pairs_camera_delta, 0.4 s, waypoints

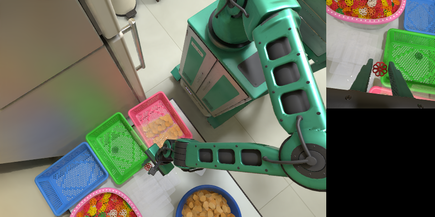R -76 289 858, -42 50 75, -64 -76 15, 38. Camera 1088, 0 -19 -98

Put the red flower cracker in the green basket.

position x=-99 y=-4 z=+35 rotation rx=+0.1 ry=+0.2 rz=+1.2 grip=-4
